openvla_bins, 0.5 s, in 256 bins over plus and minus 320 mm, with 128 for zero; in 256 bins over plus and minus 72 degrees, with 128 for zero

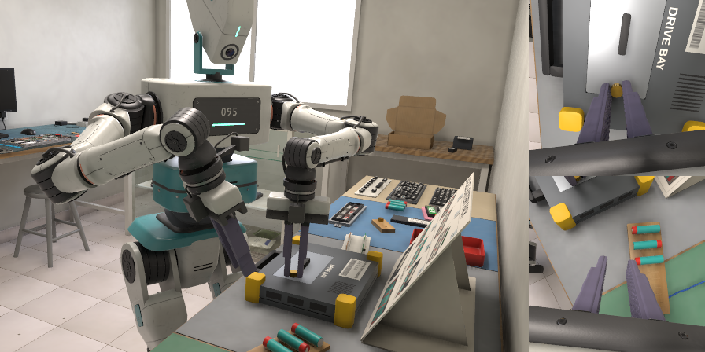R -38 153 831, 32 85 42, 50 22 -84, 28. L 64 204 1030, -5 97 23, 99 9 -15, 17. Base. Camera 492, 5 -97 -23

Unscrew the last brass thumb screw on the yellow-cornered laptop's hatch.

128 128 128 128 128 128 56 128 128 128 133 27 104 23 128 128 128
